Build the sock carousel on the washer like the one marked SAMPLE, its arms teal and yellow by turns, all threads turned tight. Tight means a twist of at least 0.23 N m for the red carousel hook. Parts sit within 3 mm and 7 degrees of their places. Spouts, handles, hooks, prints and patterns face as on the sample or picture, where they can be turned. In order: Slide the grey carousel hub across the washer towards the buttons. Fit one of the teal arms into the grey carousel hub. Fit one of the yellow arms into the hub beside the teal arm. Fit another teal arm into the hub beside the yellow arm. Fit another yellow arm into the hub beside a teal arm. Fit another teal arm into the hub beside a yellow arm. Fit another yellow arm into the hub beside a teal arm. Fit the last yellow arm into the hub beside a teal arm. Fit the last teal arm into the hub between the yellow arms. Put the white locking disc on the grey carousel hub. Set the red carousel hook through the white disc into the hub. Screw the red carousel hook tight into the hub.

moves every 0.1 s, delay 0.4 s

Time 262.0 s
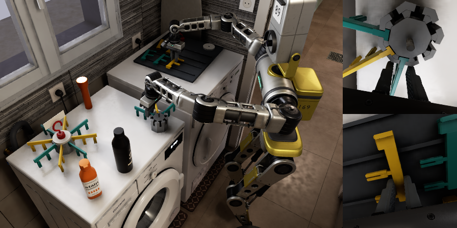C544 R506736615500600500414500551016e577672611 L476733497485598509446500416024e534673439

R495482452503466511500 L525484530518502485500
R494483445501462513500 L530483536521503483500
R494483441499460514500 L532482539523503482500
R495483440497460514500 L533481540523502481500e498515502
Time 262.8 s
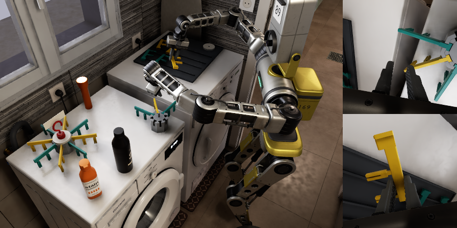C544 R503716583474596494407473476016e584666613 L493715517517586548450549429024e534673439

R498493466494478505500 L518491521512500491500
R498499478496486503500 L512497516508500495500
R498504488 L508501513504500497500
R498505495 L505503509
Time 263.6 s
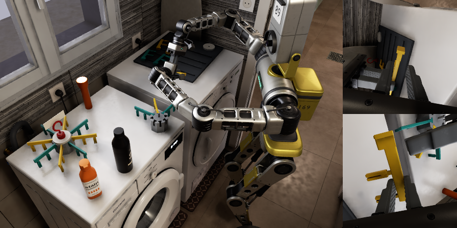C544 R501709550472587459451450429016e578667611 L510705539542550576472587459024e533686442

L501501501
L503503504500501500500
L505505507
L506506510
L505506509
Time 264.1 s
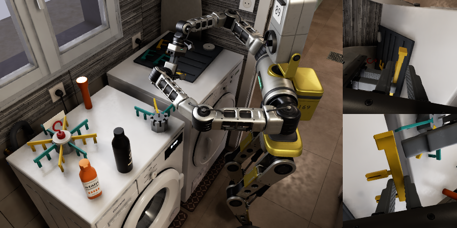C544 R501709550472587459451450429016e578667610 L511706540541550576472587459024e533686442

L504505507
L502503504500500500476
hold
hold
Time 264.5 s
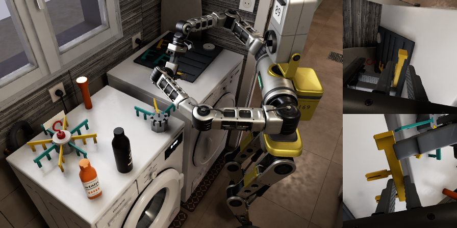C544 R501709550472587459451450429016e578667610 L512708542542550576472587459024e534687444

hold
R500500500500500500517
hold
hold
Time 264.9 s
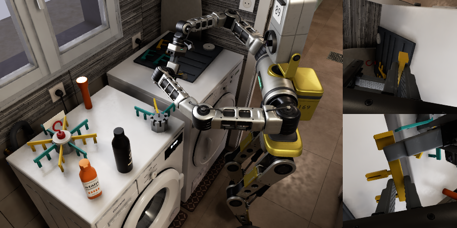C544 R501709550472587459451450429016e578667610 L514709544542550576472587459007e534688445

hold
R501498502 L499502499
R503492505 L497506497
R504486510500501500500 L495510493499499500500
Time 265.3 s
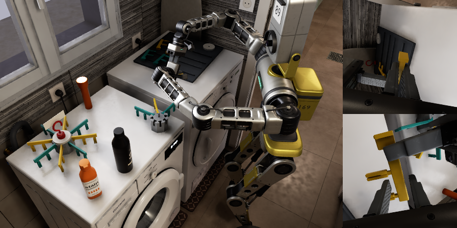C544 R501709550472587459451450429033e578667610 L514709544542550576471587459007e534688445

R504484517501505499500 L492511489497497502500
R502488525501510498500 L488510484494494504500e498494484
R497498534502517498500 L482506477490491506500e498482478
R492509542503523497500 L476503470485487508500
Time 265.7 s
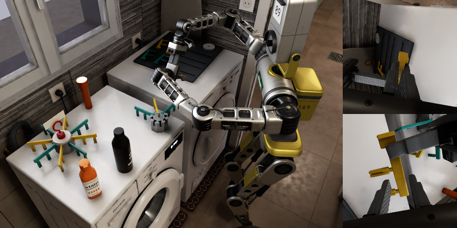C544 R502707551472587459451450429033e579667611 L513711543542550576472587459007e534689445

R488515548504528496500 L472502463481484509500
R487518553504530495500e505499502 L469503458478482509500
R488519555503531494500 L468502455477482508500
R488518555502532494500 L469502455476481506500
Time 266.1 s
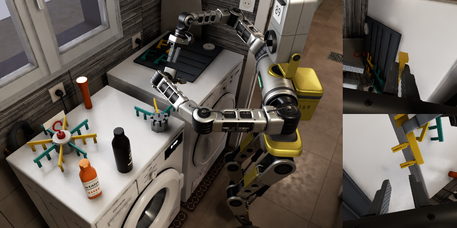C544 R502704564467588467437453438033e583666613 L506714535530561573471579446007e533686439

R489519554502532493500 L469501455475481504500
R489518553501532493500 L470501455475481503500e505474511
R489518553501532494500 L471500454476481502500e503479516
R490518551500531494500 L473500457477482500500e503488521
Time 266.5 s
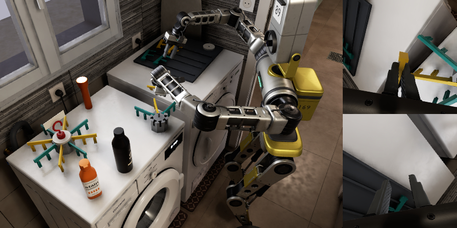C544 R496711586464592487412461471033e585667614 L494715517505584554481554418007e534673430

R491517548499528495500 L478503463480485499500e501496523
R492518541499524496500 L484510472485489499500e499503520
R494520530499519497500 L490520482491493499500
R496522519500512498500 L495526490495496499500
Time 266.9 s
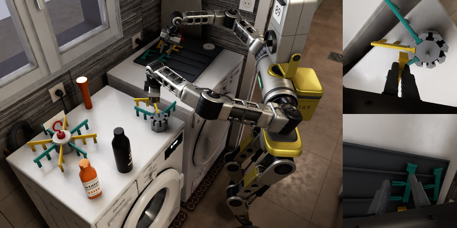C544 R491719609471596504406471515033e580668612 L481715497491598520506521402007e536663433

R498520510500506499500 L498526497
R499516504 L499519500
hold
R500502499 L500502500
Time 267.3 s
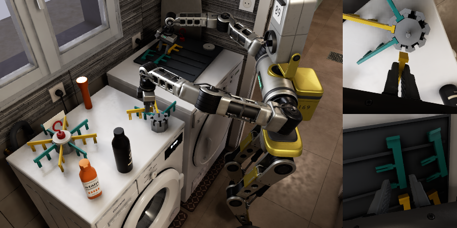C544 R488727625480597510414477546033e571671606 L475721486492600499521501402007e536664441

hold
hold
R499501500 L501501500
R499502500 L502502500
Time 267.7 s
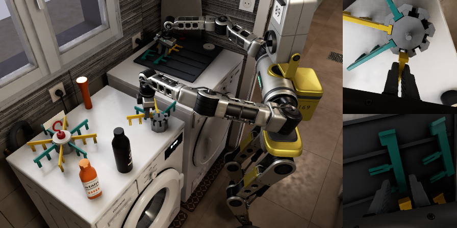C544 R488733627481597511415478548033e569674605 L474728486492600498522500402007e535668441

R499504500 L502503500
R499505500 L501504501
R498506499500501500500 L500505501
R498505499 L500506500
R499505500 L500505500
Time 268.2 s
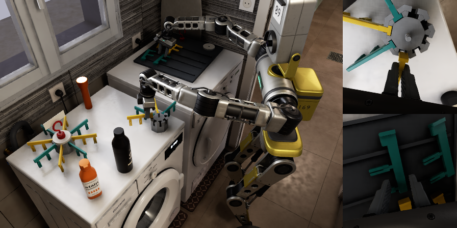C544 R488733627480597511415477548033e569674605 L475728486492600498522500402007e535668441

R499505500 L500505500
R499505500 L500505500
R499505500 L500505500
R499505501 L500505500
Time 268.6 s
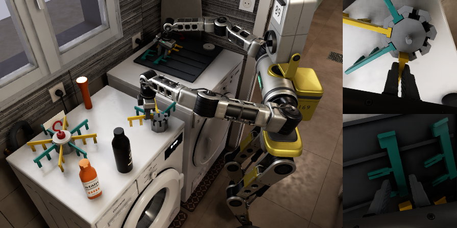C544 R487735626480597511416477549033e568675605 L475730486492600498521500402007e534669441

R499505501 L500505500
R499504501 L500505500
L500505500
L500505500
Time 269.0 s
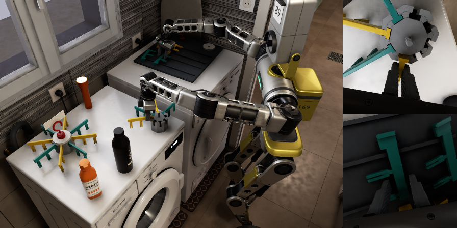C544 R487738626480597511416477549033e567676604 L475732486492600498522500402007e534670441

L500505500
L500504500
hold
hold
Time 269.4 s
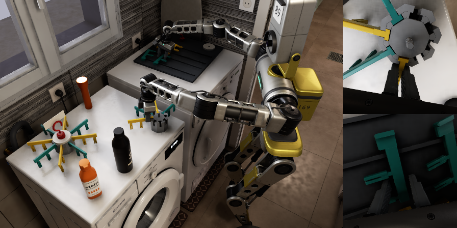C544 R486739627480597511416477549033e567677604 L475735486492600498522500402007e534671440

L500500500
hold
hold
R500500500
R500500500500500499467 L500500500500500500517
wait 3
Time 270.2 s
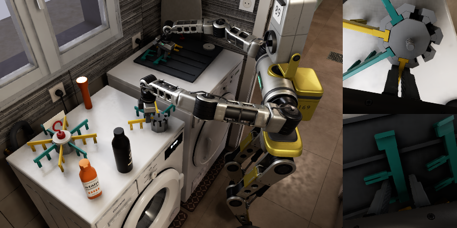C544 R486739627480597511416477549033e567677604 L475736486492600498522500402007e534672440

hold
hold
R500498500 L500499500
R500491500 L500492500
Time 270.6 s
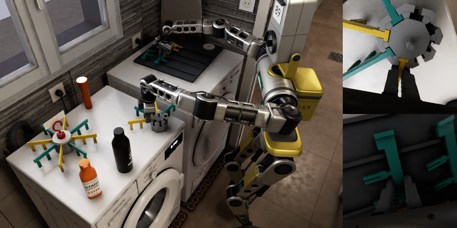C544 R486739627481598511416478549017e566677603 L475736486492600498522500402007e534672440

R500481499500500501500 L500483501500501500500
R502472495500497502500 L502475503501502501500
R504468491501494503500 L505471508502503501500
R507471483503489506500 L510474517506507502500
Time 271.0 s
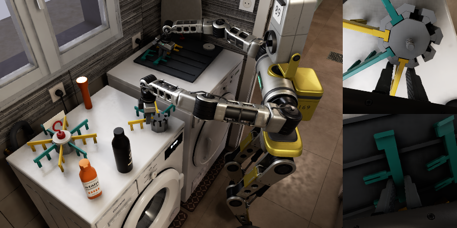C544 R486739627481598511416478549017e566677603 L475735486492600498522500402024e534672440

R511478474504483510500 L516481528510512502500
R514483465504477514500 L522484540514517502500e502491491
R516485458504474516500 L527483549516520502500
R517486454502473517500 L531482553518522502500
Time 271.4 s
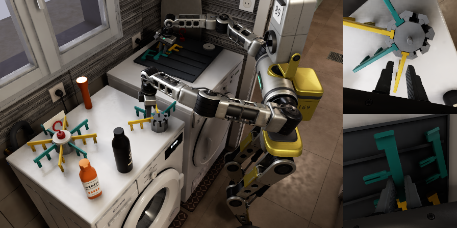C544 R487727624477597511414474543017e570672606 L476725489490600501518503402024e535667440

R517486453501472517500 L533483554519523500500
R518486452499471517500 L533483554519523498500
R519486452497471516500 L534482554519524497500e497513515
R520486452495472516500 L535481554519524495500e498514523
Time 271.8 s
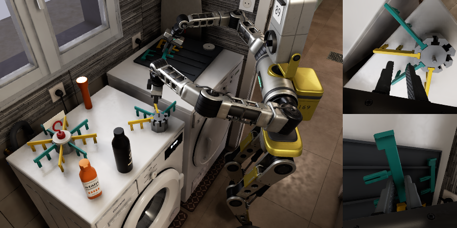C544 R494719609454589506412453511017e588671616 L486717507490597524492523403024e536663436

R519485452494473516500 L534481552518523494500e500516529
R518486456493475514500 L531484546516521494500e502516531
R516488462493478511500 L527486538513518494500
R511493471494483508500 L521491529509513495500
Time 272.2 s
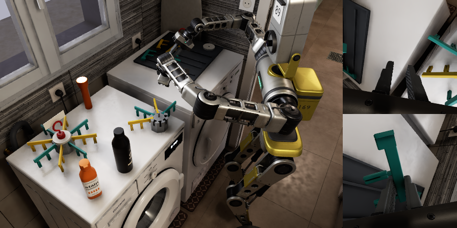C544 R502713589436574481429433479017e604676622 L501709530506586551461549422024e534668439

R505497480496489505500 L515497521506508497500
R500501487498495502500 L509503514503504498500
R497504492499498501500 L505505508
R497503496 L502504504
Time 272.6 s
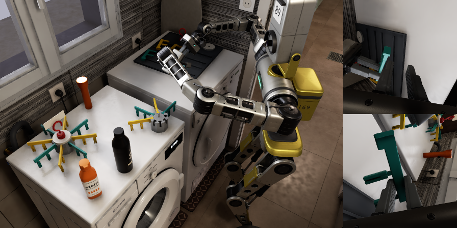C544 R509707571434558452453419465017e612680623 L513702549530572563447568448024e535674453

hold
hold
hold
B500500506
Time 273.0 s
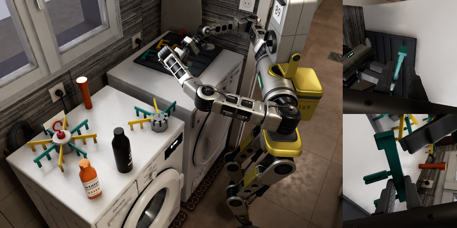C544 R509708566436554445459416465017e612680623 L517703554536568564447571454024e537677459

B500500521
L499500499 B500500538
R499500498 B500500547
L499500498 B500500544
B500500530
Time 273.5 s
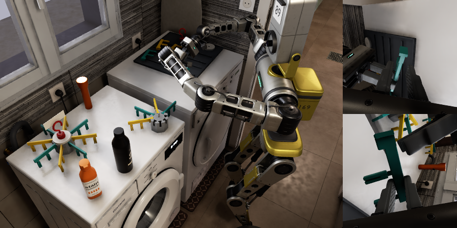C544 R509708566436554445459416465017e610680623 L517704554535568564447571454024e537677459

L501500501
R501500502 L501500502
hold
hold
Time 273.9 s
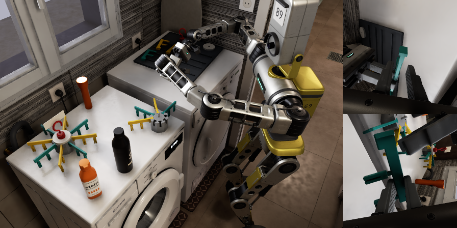C544 R500708550444554438464416460017e594680620 L510704540527568568453571447024e541677448

hold
hold
hold
L502504504501500499500
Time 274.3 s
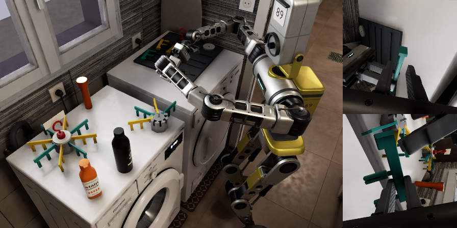C544 R499708548445554437464416459017e592680619 L509704538526568568454571446024e542677447

L503508507
L504510509501500499500
L504509509
L503507507
L501504504500500500476
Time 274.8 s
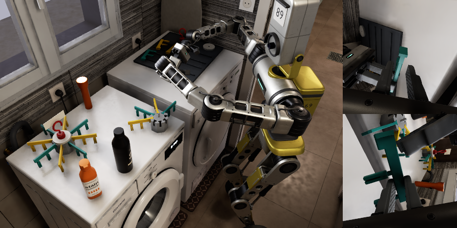C544 R499708548445554437464416459017e592680619 L509705539526568569454572447024e542677447

L500502502
hold
hold
R500499500500500500517
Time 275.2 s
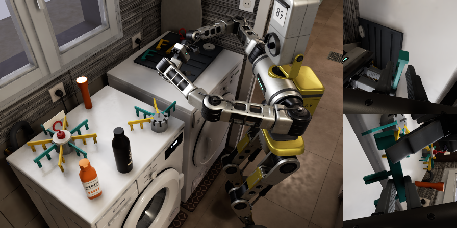C544 R499708548445554437464416459017e592680619 L511708542527567569455572447024e542680449

hold
hold
hold
R501500501
R505496505 L497502496
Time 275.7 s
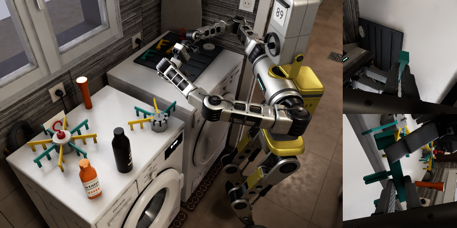C544 R499708548445554437464416459026e592680619 L511708542527567569455572448007e543680450

R509492511 L493506492500499500500
R511490521501503499500 L490508487499496501500
R511492531502507497500 L488507484497492502500
R507499541504512495500 L486505478494486504500
R503507549506517493500 L484503473491479505500
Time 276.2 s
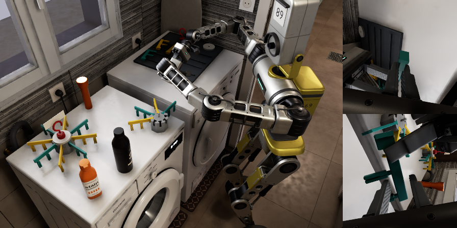C544 R500707549445554437464416459034e593681620 L510709542527567569455572447007e543680449

R500512557507521491500 L480503467488473505500e502471464
R499515564507524489500 L478503462485469505500
R499516567506525488500 L478502458484467503500
R499515567506525487500 L478503457484466501500
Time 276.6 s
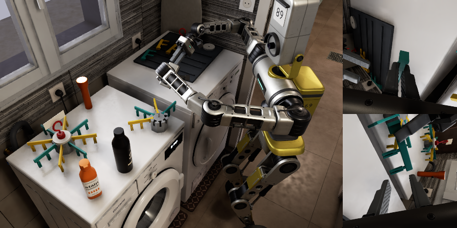C544 R504704562441558444457419460034e602683621 L505712535516571568459568439007e541680441

R500515566505525486500 L479503456484466500500
R501515566503526486500 L480503456484466498500e508472508
R502515565502526487500 L482502456484466496500e507478515
R502515565501525487500 L483501456485466495500e504486519
